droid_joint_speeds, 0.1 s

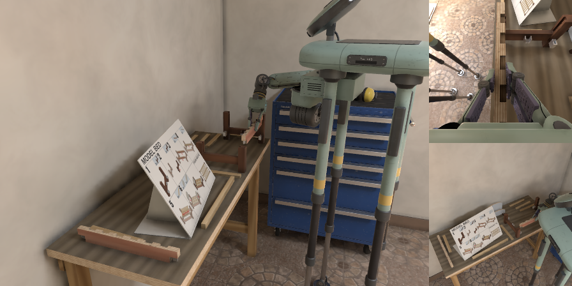R joints 98 104 -81 136 -34 71 -73, 477 6 152, -15 65 -75, 97 23 0, 18. Torso joints 619. Base. Camera -215 1373 660, 52 -77 -36, -83 -55 -2

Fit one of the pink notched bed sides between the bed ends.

[0.03, 0.03, -0.11, 0.08, -0.17, -0.13, 0.07, 0.99, 0.001, 0.000, 0.000, 0.00]
